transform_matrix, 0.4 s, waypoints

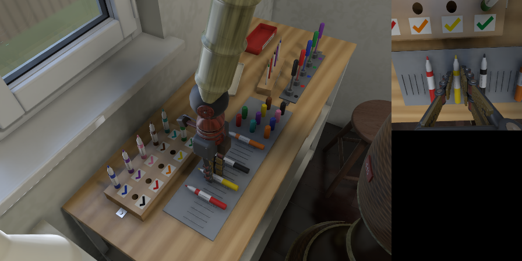R 568 14 29, -1 0 -100, -34 -94 0, 19. Camera 463 476 755, 19 -63 -76, -97 -23 -6
matrix: 0.939 -0.343 -0.006 0.568 -0.343 -0.939 0.003 0.014 -0.007 -0.001 -1.000 0.029; gripper: 0.019

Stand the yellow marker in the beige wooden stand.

matrix: 0.939 -0.343 -0.006 0.567 -0.343 -0.940 0.003 0.014 -0.006 0.000 -1.000 0.027; gripper: 0.000
